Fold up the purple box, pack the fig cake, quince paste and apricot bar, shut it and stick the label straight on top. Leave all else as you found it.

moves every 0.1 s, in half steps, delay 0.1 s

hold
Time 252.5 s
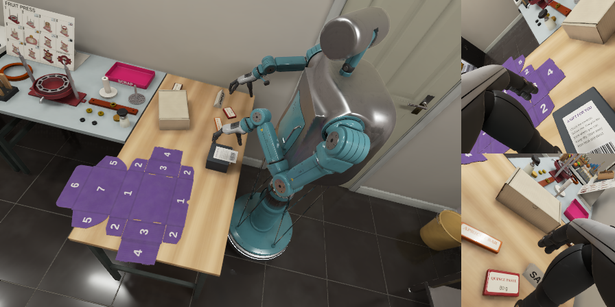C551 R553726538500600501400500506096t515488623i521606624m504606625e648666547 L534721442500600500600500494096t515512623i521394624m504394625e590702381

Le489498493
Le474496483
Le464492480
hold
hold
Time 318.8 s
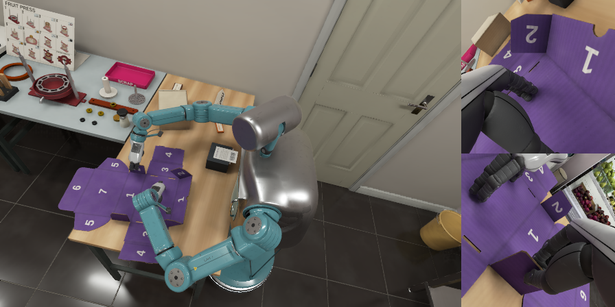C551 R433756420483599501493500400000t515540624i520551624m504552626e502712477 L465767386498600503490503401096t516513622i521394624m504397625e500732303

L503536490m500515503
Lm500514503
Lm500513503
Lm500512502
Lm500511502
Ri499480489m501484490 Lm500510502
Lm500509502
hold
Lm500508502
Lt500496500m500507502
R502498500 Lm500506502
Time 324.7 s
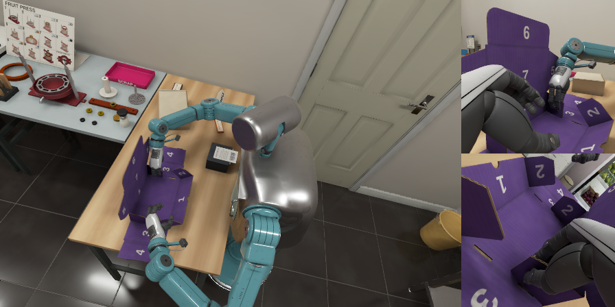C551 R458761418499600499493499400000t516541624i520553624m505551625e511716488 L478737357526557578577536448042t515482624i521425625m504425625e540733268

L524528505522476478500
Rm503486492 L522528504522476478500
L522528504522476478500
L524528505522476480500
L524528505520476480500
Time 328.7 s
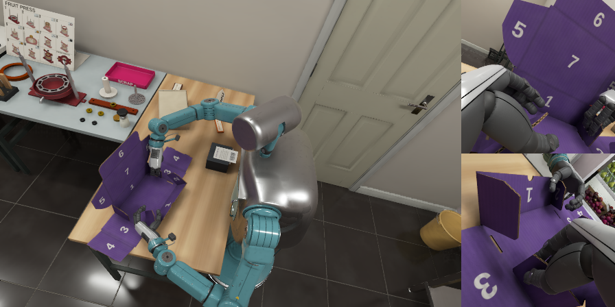C551 R458761418499600499492499400000t516541624i520554625m503548624e511716488 L460754366506523597599514491042t513482624i521425625m504425625e545749284

L498502502t499499500
Lt500499500
Lt501499500
hold
Lt501499500
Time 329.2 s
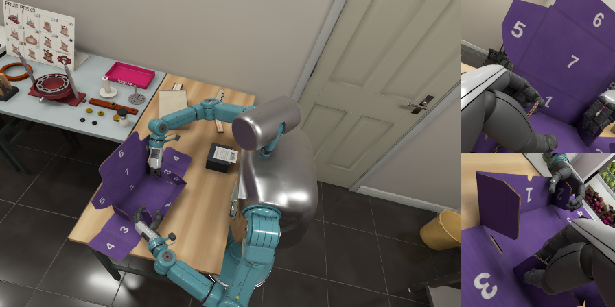C551 R458761418499600499492499400000t516541624i520554625m503548624e511716488 L460754367505523597599515491042t512481624i521425625m504425625e545749285

Lt501499500
Lt501499500
Rt501537480i499475486m502488493 Lt501500500
hold
Lt501500500
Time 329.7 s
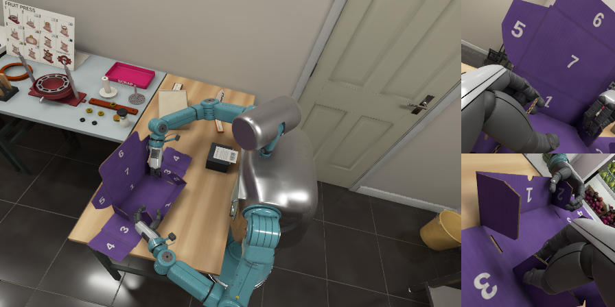C551 R458761418499600499492499400000t516541624i520554625m503548624e511716488 L460754367505523597599515491042t514481624i521425625m504425625e545750285

hold
hold
hold
hold
hold
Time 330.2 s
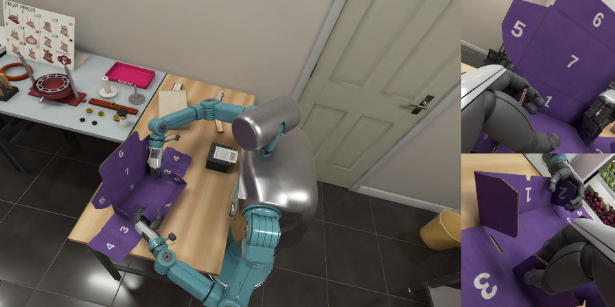C551 R458761418499600499492499400000t516541624i520554625m504548624e511716488 L460754367505522597598515491042t515481624i521425625m504425625e545750285

hold
hold
hold
L498494502i500501500m500501500
L498484502i500505500m500505500
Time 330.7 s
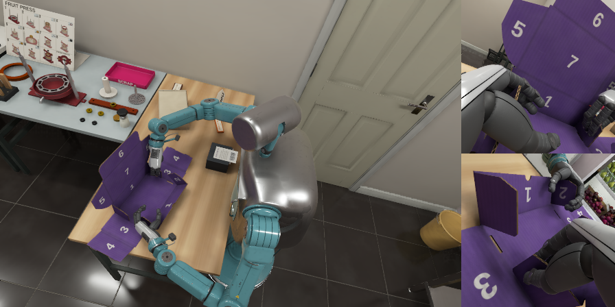C551 R458761418499600499492499400000t516541624i520554625m504548624e511716488 L460754367506522597598515491042t515481624i521425625m504425625e545750286

L496472500500502500500e484484480
L492468495500506502500i500505500m500505500
Rt500537479 L487468487500514504500t500492499i500504499m500502499
L484474476501524506500t501477495i500513497m500506498
L483478468503532508500t500497500i500501500m500501500
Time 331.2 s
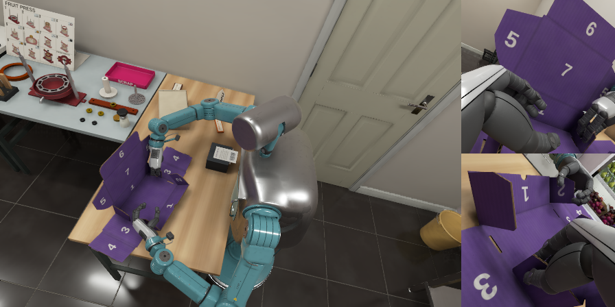C551 R458761418499600499492499400000t516540624i520554625m504549624e511716488 L459748366510522597598516486034t515480624i521431625m504431625e541747282

L483480466503534510500t500496500i500502500m500502500
L485484472503526508500t499507502i500494501m500498501
L490490481501518506500i500497501
L495496491
L498498498500504500500
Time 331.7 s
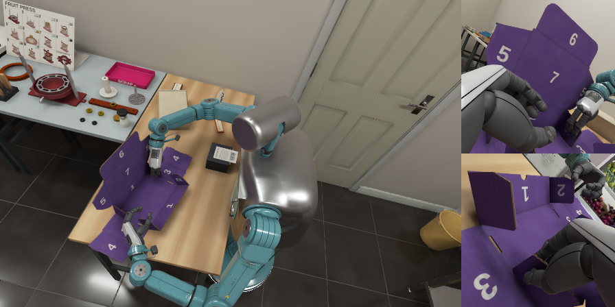C551 R458761418499600499492499400000t516540624i520554625m504549624e511716488 L457743358531522592590524464026t515473624i521433625m504432625e531745285

hold
L498502500
hold
L500504500
L502508500500498500500
L500514500
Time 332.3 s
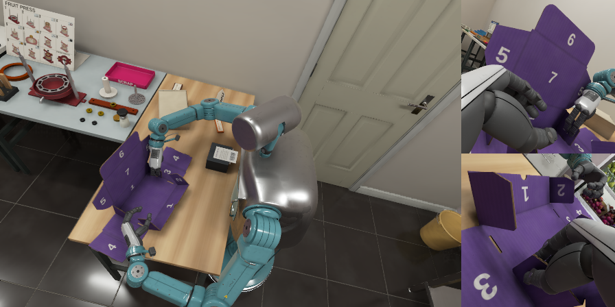C551 R458761418499600499492499400000t516540624i520554625m504549624e511716488 L457743358533522592589524462027t515474624i521432625m504432625e530745285

L496518502500498500500
L487518505
L479516510
Rt499537479i499474485m501489493 L468514513
L466516515500500502500t496501500
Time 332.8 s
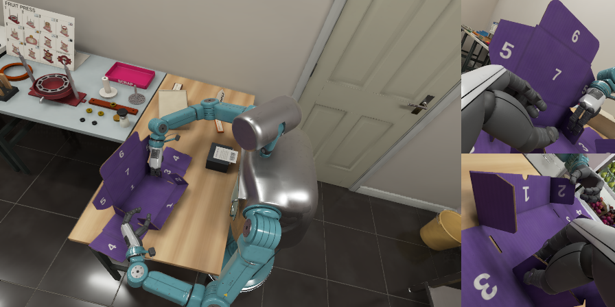C551 R458761418499600499492499400000t516540624i520554625m504549624e511716488 L455746359532522592590524463027t518474624i521432625m504432625e529746287

Rm501490494 L464518514502500504500t494502500
Rm499492496 L464522516501500506500t492502500
Rm500490495 L464526516t491503500
Rm502487492 L468530515502500504500t490504501
Rm501489494 L470532513t488506501
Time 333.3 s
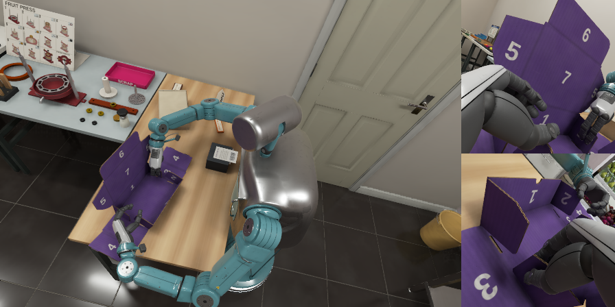C551 R458761418499600499492499400000t515541624i520554625m504549625e511716488 L446748362531522592589527463024t521471624i521432625m504432625e521746294

L475528511t490506500
L479524508t491506500
Rm503486492 L485524505
L492524503t492506500
L496522502498498500500t492506499m499499501
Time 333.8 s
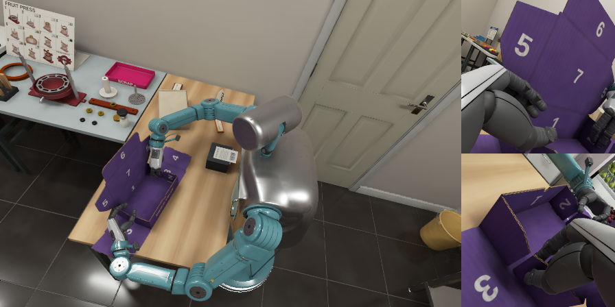C551 R458761418499600499492499400000t515541624i520554625m502549625e511716488 L440752365531521593588529463026t515473625i521432625m505433625e515745300

Rm501488493 Lm499498501
hold
Rm500489494 Lt491507500
Ri499475486m499491495 Lt491507500m498497501
Rm498492496 L502522498500498500500
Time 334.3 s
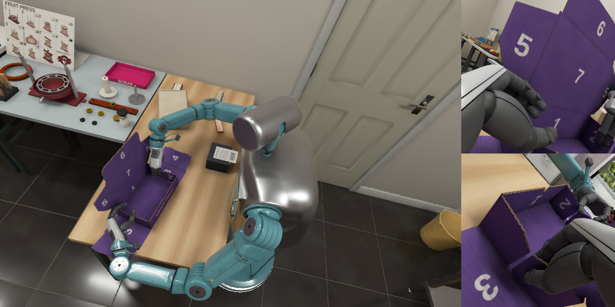C551 R458761418499600499492499400000t516540624i520553624m507550625e511716488 L440752365530522593588530464026t516473624i521432625m505433625e515745300

L508522497500494500500m498497500
Rm498491495 L521524494502488502500t490507500
Rm499489494 L533524489502482502500t490509500
L539524488500480502500e575528476
Rt501536480m502486492 L541522490500480500500t489512500e575524476
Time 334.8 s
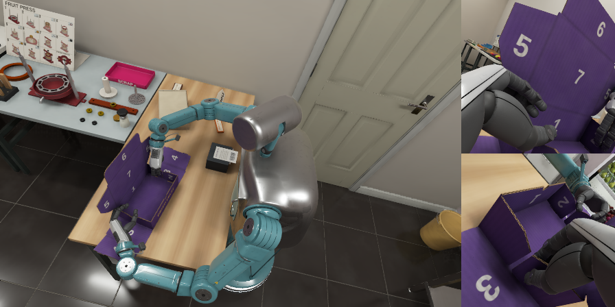C551 R458761418499600499492499400000t515541624i520553625m503550625e511716488 L443752364523522595590532471025t516471624i521432625m504430625e522748298

Rm504484490 L543522492502480500500t489513500e574522482
L543524494502480500500t489514500m499500500e573520490
Rm502485491 L540524498500482498500t488515500e569516493
L536524500500484496500
L527524507500490496500t487516500m499501500
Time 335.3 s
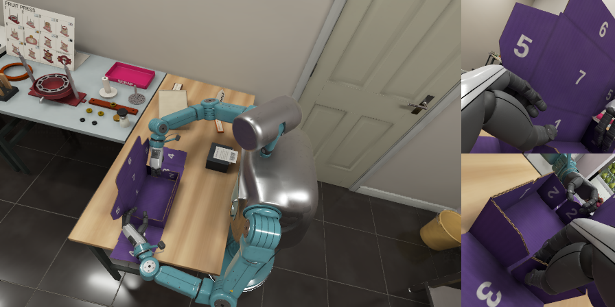C551 R458761418499600499493499400000t514541624i521552624m504551626e511717488 L452752362506522597594533487025t517471624i521432625m504430625e539752292

L519524514501494494500t487517500
L512524517501498492500
Rm502483490 L508526515499500492500t487518499
Lt486518499
hold
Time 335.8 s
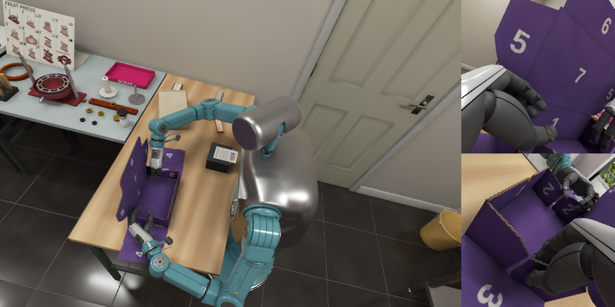C551 R458761418499600499493499400000t513541624i521552624m503552626e511717488 L455752364501522598596529492026t516472624i521432625m504432625e543752290

Lt486518499
Lt486519499m500500499
hold
Lt494502501i500505500m500504500
Rt503536480i499477487m501484490 L508524505500502498500t497497501
L508524503500502496500t498496500i500506500
L504522498501500492500t498498500m499505500
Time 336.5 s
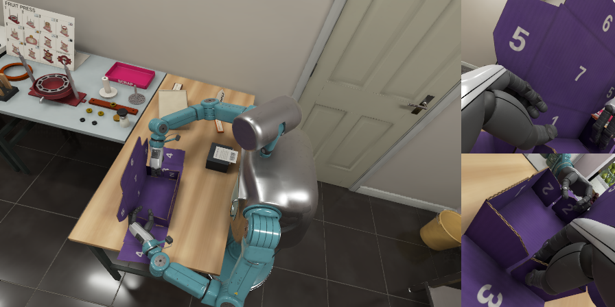C551 R458761418499600499493499400000t514541624i520552624m504552626e511717488 L455753365502522597596528492020t517470625i521435626m505433625e543752290

L504520496501500490500
L505522494501500488500m499506499
L505522494501500488500t498492497i500507498m499505498
Rt504536480m502482490 L505522494501500488500t500481493i500514495m498509496
L503522494t500478491i499515494m498511496
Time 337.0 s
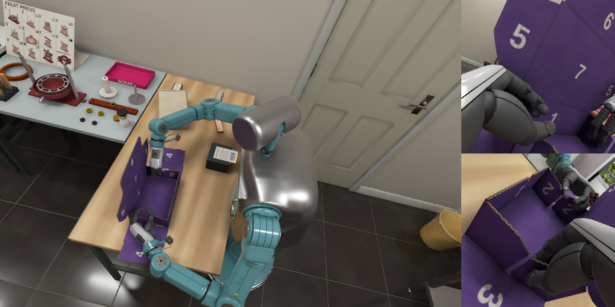C551 R458761418499600499493499400000t513541624i520552624m504552625e511717488 L456753364503523597596525491013t518464624i521440625m506433626e543751288

L500522496501498490500t500487495i499508497m498509497
L500522496501498490500t501493497i500506497m498507498
Lt499513504i501494502m498503501
Li501494502m497504502
Lt499511503m497505501
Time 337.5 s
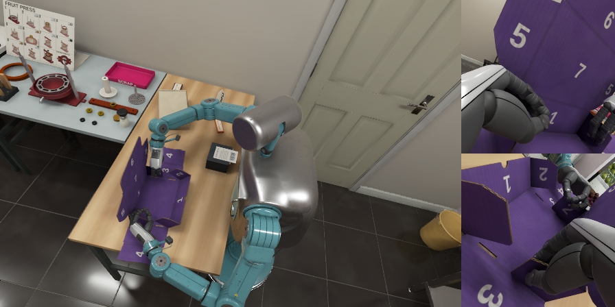C551 R458761418499600499493499400000t513541624i520552624m503552626e511717488 L456753364504523597597524490001t516456621i521445624m507435624e543750287

Lm497508499
R496502500500500500500 L496502500500500500500m497510498
Lm497511498
Rt505536480i499478487m502481488 Lm498509498
Lm498506498
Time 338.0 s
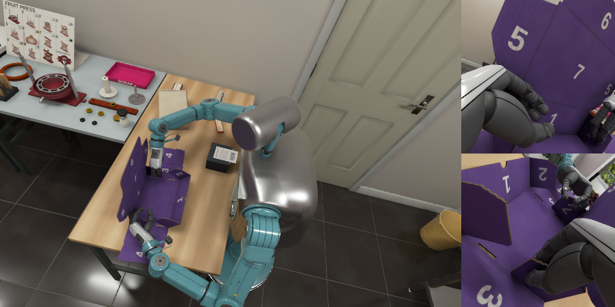C551 R458761418499600499493499400000t514541624i520552624m503552626e511717488 L456752364504524597596526490012t515467624i521440625m504439626e543751287

hold
R500506500500500498500i498477487m501482489 L504518498503498492500m499503499
R502514502502500496500 L506530497503498486500
R504516504 L509536495504496482500m499502499
R504516504 L507536495502498484500m499503499
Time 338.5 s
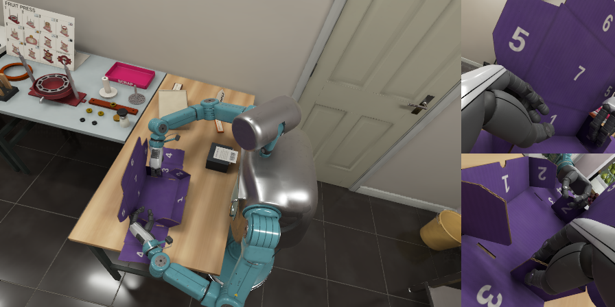C551 R458761418499600499493499400000t514541624i521552624m504552626e511717487 L456752364504523597596525491012t515467624i521440625m504441625e543751288

hold
L503534494
Lm498506498
hold
Lm497507497
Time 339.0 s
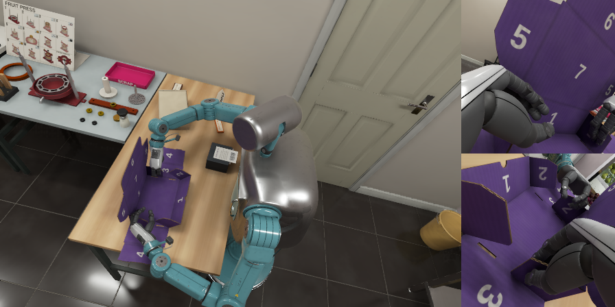C551 R458761418499600499493499400000t514541624i521552624m504552626e511717487 L457753364504523597597524491014t515467624i521440625m506437626e544750287

Lt500503500i500497500m496505498
Rt506536480 L501524494t500509500i500491500m495498498
L501514494i500491500m496496499
L503496490503496488500m495496499
L507474489505496492500m496497500
R502516504 L521458488504498498500m497498500
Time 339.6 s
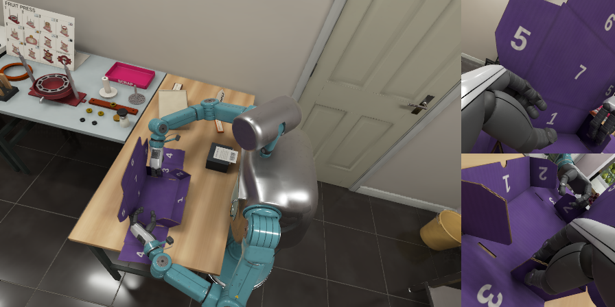C551 R458761418499600500493499400000t514541624i521552624m504552626e511717488 L457752363503523597597522491028t515475624i521431625m503433624e544749285

L537452488504498502500m500498501
L555466490502498502500m502499501
L567484495502500502500m503499501
L565502497
L553512497m502500500
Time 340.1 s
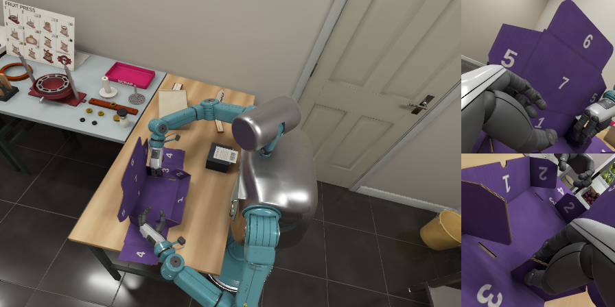C551 R458761418499600500493500400000t515541624i521552624m505552626e511717488 L469743360501522598597524493031t515476624i521430625m502430625e554745277

L526518499
L502522502
L482520502e487510511
L470516503
Rt507536480i498478488m501481488 L462516502
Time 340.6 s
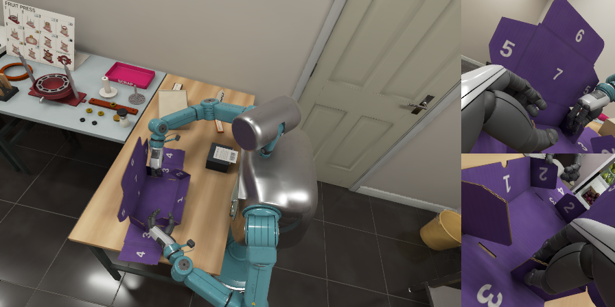C551 R458761418499600500493500400000t515541624i521552624m505552626e511717488 L474746360502521598597524493031t517476624i521430625m504430625e560746279

L461518504
L461522504498500498500t494501500
L463526504498500496500t492502500
L470528503499500494500t491503500
L476530503499500492500t489505500
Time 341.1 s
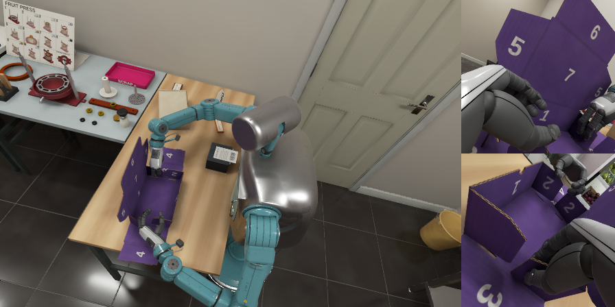C551 R458761418499600500493500400000t515541624i521552624m504552625e511717488 L465749361502521598597522493028t521473624i521430625m504430625e552748282

L483530506499500492500t488507500
L489526507499500494500t488507500
L495526510498500496500t486505500
R500516502500500496500 L497528510t484504500
L499528508498500498500t483503500
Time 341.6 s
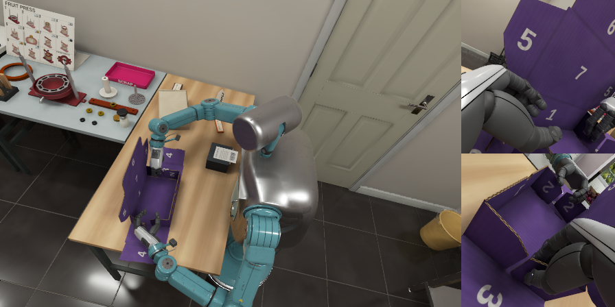C551 R459761418499600500493500400000t515540624i521551624m504552625e511717488 L461752361504521598598516493031t522477624i521430625m505431625e547748282

L499528508t481503499m498499501
Lt480502498
Lt479502498
Rm501480487 Lt478501497m498499500
L499528506t477501497
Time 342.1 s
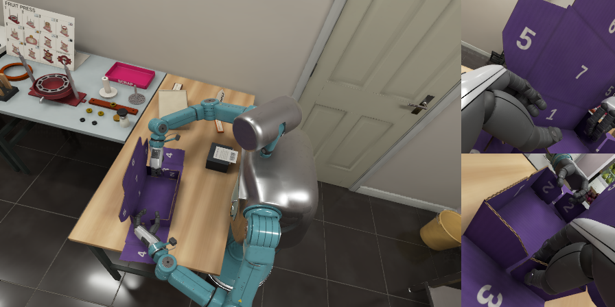C551 R458761418499600500494499400000t515540624i521552624m504552625e511717487 L461752362503522598599515493032t521477625i521430625m505430626e547747281

L501528508t477501497m498499500
L503530512500500498500t476501497
L504530519
L504530521500500496500t477502497
L504530519m498500499
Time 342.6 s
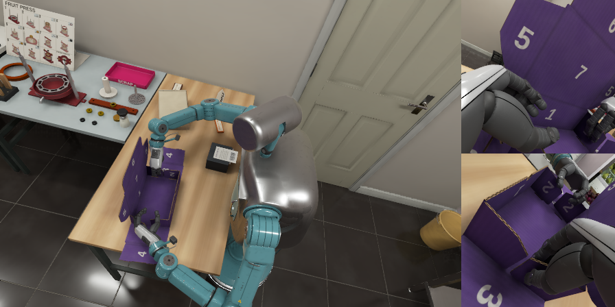C551 R458761418499600500494500400000t515540624i521551624m505552625e511717487 L461751363503522597599514494030t518475624i521430625m504429626e546747280

L504532517t479504497m498501499
Lt480505497
Rt508537480 Lm499501500
Lt481506497
hold
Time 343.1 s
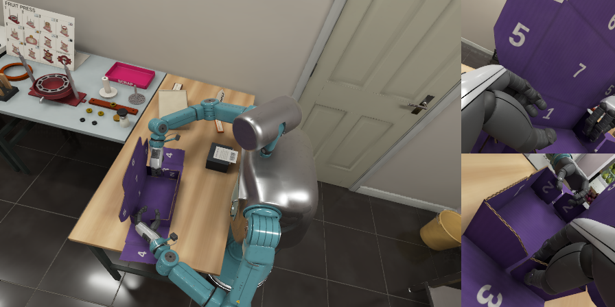C551 R458761418499600499493499400000t515540624i521551624m505552625e511717487 L461751365503523597599513494029t514474624i521430625m503430625e545746280

Lt481506497
L505532507503502494500t481507497m500501500
L506532505503502490500t482507497
Lt482508498
Lt483508498
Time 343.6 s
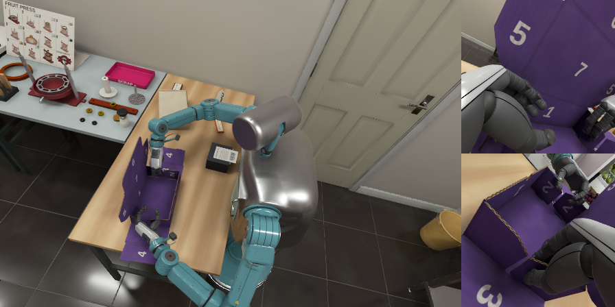C551 R458761418500600499494499400000t515540624i521552624m505552625e511717487 L461751365504523597599509494029t513474624i521430625m505431625e544745278

Lt484508498
Lt485508498m498500500
hold
L506530503503500492500t486508498m498499500
L506532503502500484500
L504532502502500480500t488508499
Lt490506499
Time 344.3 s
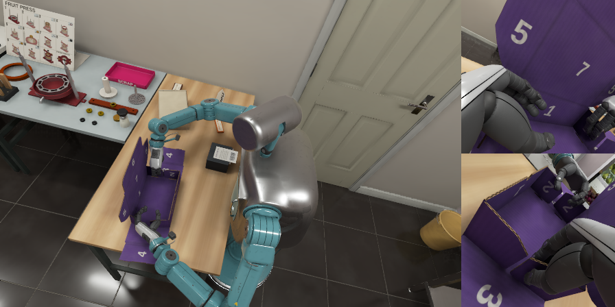C551 R458761418500600499494499400000t515540624i521552624m505552625e511717487 L461751365504524597600505494033t509478624i521430625m505430625e543743276

L504524502t491504499
Lt502495500i500502500m500501500
L504516504506502501500t506486499i499506499m501503500
Lt506479496i499510497m501505498
Lt502482496
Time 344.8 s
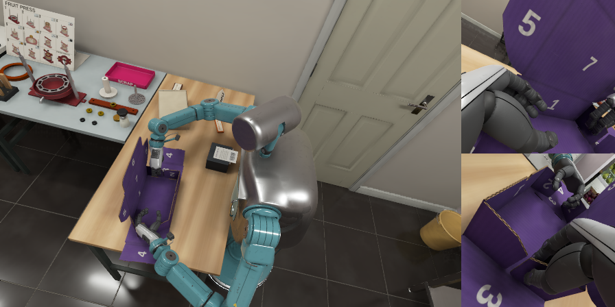C551 R458761418500600500494500400000t515540624i521551624m505552625e511717487 L462754364506524597600499494027t516475624i521434625m503432625e542742275

Lt499492498i500502499m501501499
L500510504t497502501i500497501m500499501
Lt497507502i501494502m500497501
Rt509537479m501480486 L500508504506500505500t496508502
L500508504507500507500t496506501i500496501m500498501
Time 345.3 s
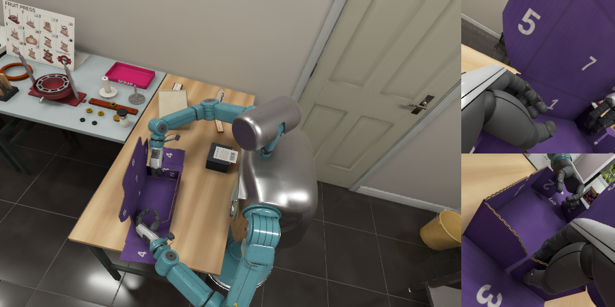C551 R458761418500600500494500400000t515540624i521551624m505552625e511717487 L462754364506523597600499494019t519468623i521435624m504433624e542742276

L502506502509502513500t496505501
L504504502512502517500
L504504500516502522500t496503500i500499500m500499500
L504506500516500524500i500499500
L504508500514500520500
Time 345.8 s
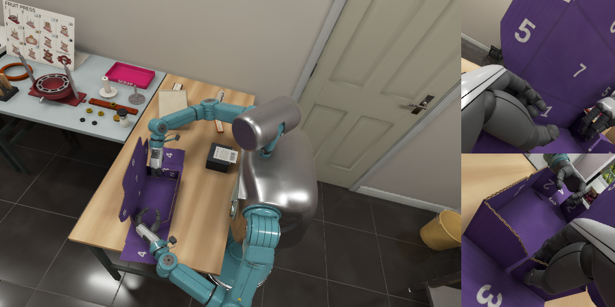C551 R458761418500600500494500400000t516540624i521551624m504552625e511717487 L462752364505516599599513493026t519473624i521432625m504431625e547748283

L504510500511500513500
L502512502507500509500t495503500i500499500
Lt494505500
Ri498479489m502479486 Lt493505500
Lt492506500
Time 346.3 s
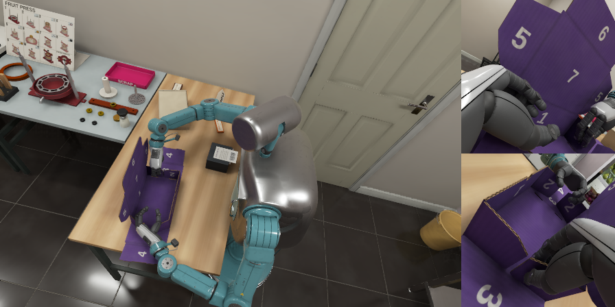C551 R458761418500600500494500400000t516540624i521551624m504552625e511717487 L462751364504512599598521493027t520473624i521431625m504430625e550752289

Lt491505500
Lt490505500
R498502500500500500500 L498502500500500500500
Lt490504499
Lt492503499
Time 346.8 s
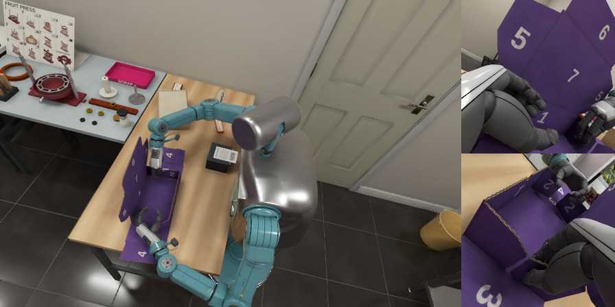C551 R458761418500600499494499400000t516540624i521552624m504551625e511717487 L462750364505514599598519493032t514477625i521431625m504430625e550752288

hold
hold
R500512504500502498500 L500514504504500502500t497500499
R500518504 L499520506506500505500t498500499
R500518504502502498500 L502520504505500507500t498499500
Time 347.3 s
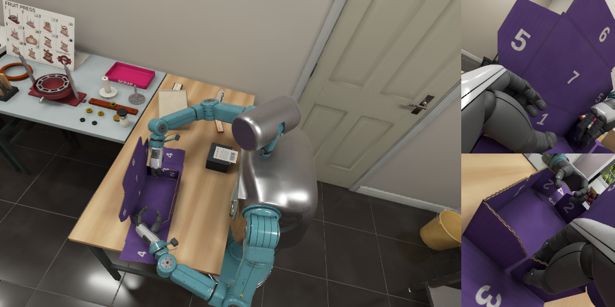C551 R458761418500600499494499400000t516540624i521552624m504551625e511717487 L462750364504513599598521493032t513478624i521431625m504430625e550752288

L502520502507500509500
Lt495501500
hold
hold
L500520502506500499500t492502499
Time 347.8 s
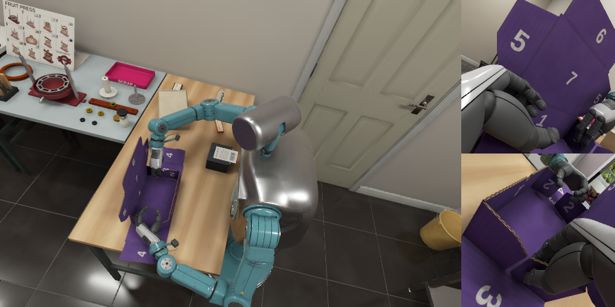C551 R458761418500600500493500400000t516540624i521552624m504551625e511717487 L462750364504512599597524493030t518475625i521431625m504430625e550753291

L500520504507500495500
L500522504509502489500t491503499
L500524504512502485500
L500524502511502487500t490504499
L500524502509500491500
